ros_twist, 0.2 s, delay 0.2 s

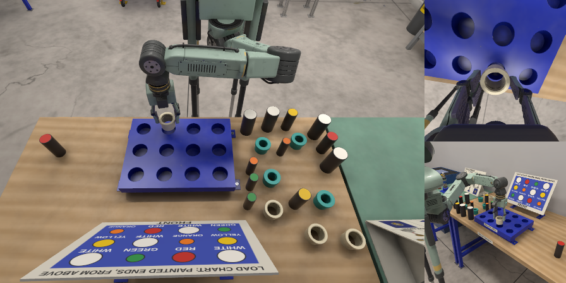R 563 -214 130, 0 0 -100, 18 -98 0, 57. Base. Camera 1078 -81 770, -54 3 -84, 2 100 3

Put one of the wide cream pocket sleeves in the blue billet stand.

twist: {linear: {x: 0.001, y: -0.002, z: -0.004}, angular: {x: 0.02, y: 0.01, z: 0.00}}
gripper: {position: 0.048}
cmd_vel: {linear: {x: 0.000, y: 0.000}, angular: {z: 0.00}}
